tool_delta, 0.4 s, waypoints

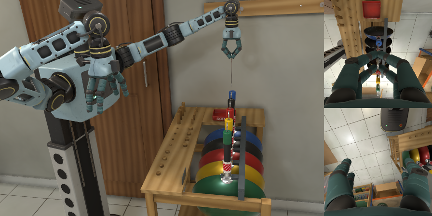R -188 354 889, 0 100 0, 46 0 89, 112, tips 19 -66 131, 19 66 131, -19 66 131, -19 -66 131. L 298 424 1521, 0 100 0, 97 0 -24, 0, tips 18 5 129, 19 -7 129, -19 -8 130, -19 7 130. Base. Camera 847, -3 40 91, 100 8 0

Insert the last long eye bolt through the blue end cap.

R500500500t500500500i500500500m500500500r500500500 L494504512t500499500i500502499m500503499r500498499 B500500500
